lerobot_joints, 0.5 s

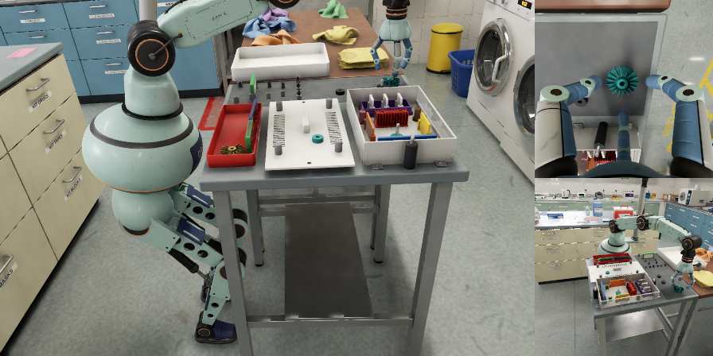R joints -16 57 34 -3 79 49, 647 184 56, 1 0 -100, 84 -55 1, 71, tips 0 -43 146, 38 22 146, -38 22 146. Torso joints 202. Base. Camera 276 -1119 513, -3 84 -54, 100 -1 -7
{"j1.pos": -15.7, "j2.pos": 56.9, "j3.pos": 33.5, "j4.pos": -2.9, "j5.pos": 79.1, "j6.pos": 49.0, "grip.pos": 50, "thumb_x.pos": 0.0, "thumb_y.pos": -43.3, "thumb_z.pos": 146.2, "index_x.pos": 37.8, "index_y.pos": 21.8, "index_z.pos": 146.4, "middle_x.pos": -37.9, "middle_y.pos": 21.8, "middle_z.pos": 146.2, "t1.pos": 201.9, "forward.pos": 0.0, "left.pos": 0.0, "turn_left.pos": 0.0}

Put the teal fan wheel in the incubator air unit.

{"j1.pos": -15.5, "j2.pos": 58.6, "j3.pos": 35.8, "j4.pos": -2.5, "j5.pos": 75.5, "j6.pos": 48.9, "grip.pos": 44, "thumb_x.pos": 0.0, "thumb_y.pos": -39.3, "thumb_z.pos": 146.2, "index_x.pos": 33.8, "index_y.pos": 19.8, "index_z.pos": 146.4, "middle_x.pos": -33.9, "middle_y.pos": 19.8, "middle_z.pos": 146.2, "t1.pos": 201.9, "forward.pos": -0.2, "left.pos": 0.1, "turn_left.pos": 0.0}
